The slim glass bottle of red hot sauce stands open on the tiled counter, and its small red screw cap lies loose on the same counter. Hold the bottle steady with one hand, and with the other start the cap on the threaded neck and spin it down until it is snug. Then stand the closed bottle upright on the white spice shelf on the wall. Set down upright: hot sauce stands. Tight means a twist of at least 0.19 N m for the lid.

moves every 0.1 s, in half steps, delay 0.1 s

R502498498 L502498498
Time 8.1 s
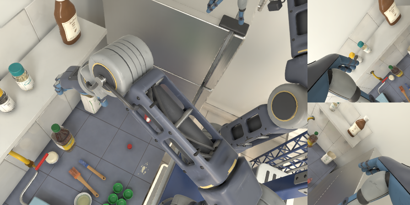C562 R562613385500600500410500543080t513490603i518589604m503590605r489590602e590604305 L470617313500600500590500457081t513510603i518411604m503411605r489410602e547602250

hold
Ri501500500r500491501
Rm501500500r500464495
Ri502500500m502500500r502446473
Rr502456456
Rr502479460
hold
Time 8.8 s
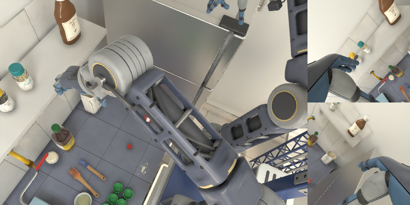C562 R562613385500600500410500543080t513490603i520589604m505590605r491537579e590604305 L470617313500600500590500457081t513510603i518411604m503411605r489410602e547602250

hold
Rr500500497
hold
Li501500500r500509501
Lm501500500r500536496
Li502500500m502500500r502554473
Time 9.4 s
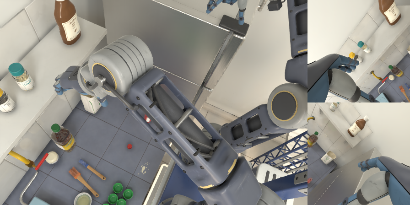C562 R562613385500600500410500543080t513489603i520589604m505590605r491533556e590604305 L470617313500600500590500457081t513510603i518411604m503411605r489412602e547602250

Lr502545457
Lr502522462
Lr501504480
Lr500501493
Rt500501500i500499500m500499500 Lr500500496
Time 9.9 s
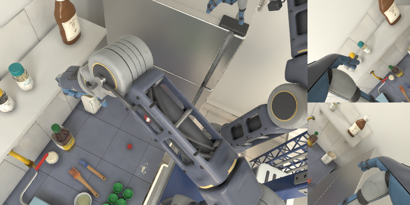C562 R562613385500600500410500543080t513489603i520589604m505590605r491533555e590604305 L470617313500600500590500457081t513511603i520411604m505411605r491467560e547602250

R492508494500494500500t500511501i500492501m500489500 L502508500504502498500r500499496
R477524485500484500500 L502524504508506494500
R463538478500476498500t500507501i500493501m500495500 L500538508512510491500
R455548476502472498500i500499500m500499500 L500548512514510489500
R449554472502466500500t500509501i500495501m500496500r500500499 L499554514517512487500
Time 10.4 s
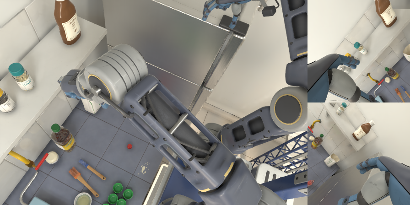C562 R557618382501600500406501533068t513499604i520581605m505580605r491533555e592605304 L470622315504600505589499454081t513511603i520411604m505411605r492466555e548602249

R445558470500464500500t500501500i500499500m500499500r500501500 L499554516519512487500
R445560470500464498500t500511501i500495501m500495500r500500499 L499554518519512487500
R447562472500464498500t500497499i500500499m500501500r500500501 L501554518517512487500
R449562472500464500500 L501554518517510487500
R449562470500464500500t500494499m500501500 L501552518517508487500
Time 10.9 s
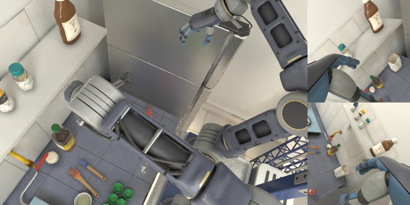C562 R543635375502600501400502501058t513506605i520577606m505577605r491534555e596606304 L470637320518596520582496444081t513511603i520411604m505411605r492466555e547602248

R449562470500462500500i500501500 L501550518517508487500
R451564472500462500500 L501548520516508489500
R453564472500464500500 L503548520516508489500
R455564472500464500500 L505548520514508489500
R455566472500464500500 L503546520514508489500
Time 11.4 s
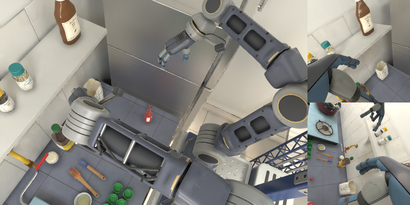C562 R527654366502600502407503463065t513501604i520578605m505578605r491534556e591605310 L470652327533588533577496436081t513511603i520411604m505411605r492466555e541602250

R457566472500464500500 L503544522514506489500
R457566472498464500500 L503542522514506489500
R459568474498464502500 L505542524514506489500
R459568474500464502500 L505542524514506489500
R459568472500464500500 L507540524514504491500
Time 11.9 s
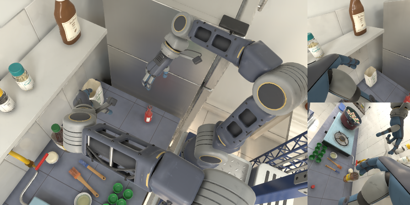C562 R516671360501600501423502436065t513501604i520578605m505578605r491534556e580603316 L471663333543580542573497431081t513511603i520411604m505411605r492466555e534602254

R461568472500464500500 L507538524512504491500
R463568474500464502500 L507538524512504491500
R463568474498464502500 L507536524512504491500
R465566475498466500500 L507534524512502491500
R471560479500468500500 L507530522510502490500
